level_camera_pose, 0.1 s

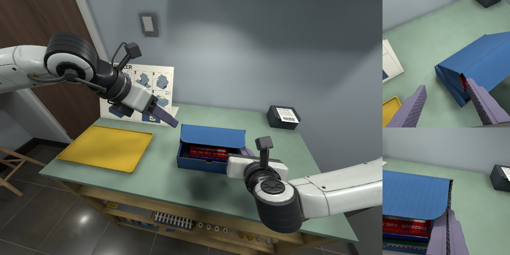R 175 373 307, 13 49 86, 99 1 -16, 2. L -86 278 350, 42 81 41, 79 -10 -61, 74. Base. Head 10 42. Camera 1318, 0 67 74, 100 0 0
R544593327513549586599501484002 L479570338542581541579490439074 B500500500 E500500

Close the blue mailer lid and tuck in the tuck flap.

R544594327513550586599501484000 L489571339553583516555480419103
